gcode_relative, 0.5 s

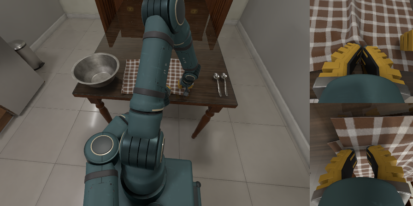R -119 -637 777, 1 -35 -94, 100 5 -1, 21. L 4 -603 781, -6 -82 -56, -100 8 0, 0. Head -85 56. Camera 16 -70 1406, 5 -56 -83, -100 -9 0

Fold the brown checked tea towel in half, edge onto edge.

T1 G91 G1 X0.0 Y0.0 Z0.0 A0.0 B0.0 C0.0 S18.6
T2 G91 G1 X-0.5 Y1.0 Z-3.8 A0.5 B0.0 C0.0 S14.0
